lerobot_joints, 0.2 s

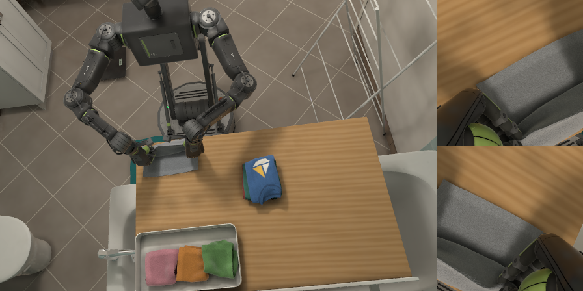R joints 85 28 -81 75 93 -88 53, 511 -96 906, -62 21 -76, 78 3 -63, 0, tips 13 37 125, 22 51 126, 2 50 125, -13 47 122, -27 49 109. L joints 76 23 -67 77 81 -96 61, 501 60 908, -60 -25 -76, -78 -2 63, 0, tips 15 -36 125, 21 -50 126, 2 -50 125, -12 -47 122, -28 -49 109. Torso joints 360. Base. Camera 1077 297 2248, -38 -7 -92, 8 99 -11
{"right_j1.pos": 85.1, "right_j2.pos": 28.2, "right_j3.pos": -81.4, "right_j4.pos": 74.9, "right_j5.pos": 92.5, "right_j6.pos": -88.0, "right_j7.pos": 52.6, "right_grip.pos": 0, "right_thumb_x.pos": 13.2, "right_thumb_y.pos": 36.7, "right_thumb_z.pos": 124.6, "right_index_x.pos": 22.2, "right_index_y.pos": 50.6, "right_index_z.pos": 125.8, "right_middle_x.pos": 1.6, "right_middle_y.pos": 49.7, "right_middle_z.pos": 125.4, "right_ring_x.pos": -12.9, "right_ring_y.pos": 47.0, "right_ring_z.pos": 122.0, "right_little_x.pos": -27.3, "right_little_y.pos": 49.1, "right_little_z.pos": 109.2, "left_j1.pos": 76.3, "left_j2.pos": 23.0, "left_j3.pos": -66.7, "left_j4.pos": 77.4, "left_j5.pos": 80.9, "left_j6.pos": -96.3, "left_j7.pos": 60.9, "left_grip.pos": 0, "left_thumb_x.pos": 15.3, "left_thumb_y.pos": -36.4, "left_thumb_z.pos": 125.0, "left_index_x.pos": 21.5, "left_index_y.pos": -50.2, "left_index_z.pos": 125.6, "left_middle_x.pos": 1.7, "left_middle_y.pos": -49.5, "left_middle_z.pos": 124.8, "left_ring_x.pos": -12.4, "left_ring_y.pos": -47.3, "left_ring_z.pos": 122.0, "left_little_x.pos": -28.1, "left_little_y.pos": -48.8, "left_little_z.pos": 109.1, "t1.pos": 359.7, "forward.pos": 0.0, "left.pos": 0.0, "turn_left.pos": 0.0}

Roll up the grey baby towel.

{"right_j1.pos": 84.3, "right_j2.pos": 28.7, "right_j3.pos": -81.6, "right_j4.pos": 75.6, "right_j5.pos": 91.0, "right_j6.pos": -86.2, "right_j7.pos": 52.4, "right_grip.pos": 0, "right_thumb_x.pos": 20.3, "right_thumb_y.pos": 77.1, "right_thumb_z.pos": 103.4, "right_index_x.pos": 18.0, "right_index_y.pos": 26.4, "right_index_z.pos": 113.3, "right_middle_x.pos": 4.5, "right_middle_y.pos": 39.2, "right_middle_z.pos": 118.9, "right_ring_x.pos": -12.7, "right_ring_y.pos": 47.5, "right_ring_z.pos": 121.9, "right_little_x.pos": -28.0, "right_little_y.pos": 49.5, "right_little_z.pos": 109.1, "left_j1.pos": 75.5, "left_j2.pos": 23.4, "left_j3.pos": -67.1, "left_j4.pos": 77.8, "left_j5.pos": 79.4, "left_j6.pos": -94.7, "left_j7.pos": 60.4, "left_grip.pos": 0, "left_thumb_x.pos": 20.1, "left_thumb_y.pos": -77.5, "left_thumb_z.pos": 102.4, "left_index_x.pos": 18.5, "left_index_y.pos": -27.5, "left_index_z.pos": 113.4, "left_middle_x.pos": 4.5, "left_middle_y.pos": -39.7, "left_middle_z.pos": 119.4, "left_ring_x.pos": -12.4, "left_ring_y.pos": -47.3, "left_ring_z.pos": 121.9, "left_little_x.pos": -28.0, "left_little_y.pos": -48.8, "left_little_z.pos": 109.1, "t1.pos": 359.7, "forward.pos": 0.1, "left.pos": 0.1, "turn_left.pos": 0.0}
